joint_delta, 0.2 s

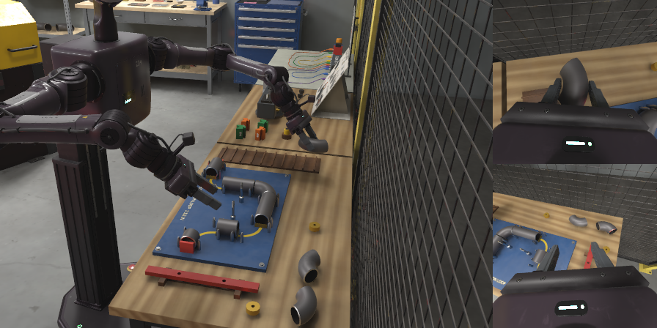R joints 80 90 -78 113 -42 6 -94, 556 -331 239, 66 38 -64, 50 -87 0, 63. L joints 71 58 -75 88 -50 -21 -79, 668 310 128, 62 -7 -78, -10 -99 0, 52. Torso joints 744. Base. Camera 946 -1217 818, -29 84 -45, 94 34 2

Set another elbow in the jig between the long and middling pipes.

R500499500499500500500500 L500500500500500500500490 B497460556
